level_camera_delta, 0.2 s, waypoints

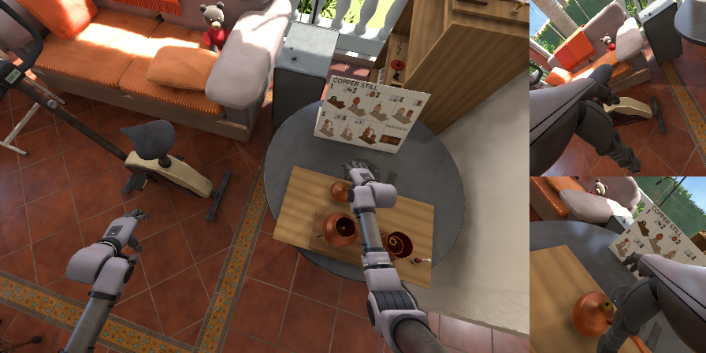R 341 870 302, 0 100 0, -4 0 100, 96, tips 15 -36 108, 29 129 107, 5 130 108, -19 130 105, -45 123 84. L -420 792 103, 0 100 0, 5 0 -100, 96, tips 15 12 123, 26 -105 124, 5 -106 125, -16 -106 122, -40 -102 103. Base. Camera 1777, 0 93 36, 100 0 0

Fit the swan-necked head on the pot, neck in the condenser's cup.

R499516500t500506506i499495505m500493506r501493506l501495506 L500500500 B500500500
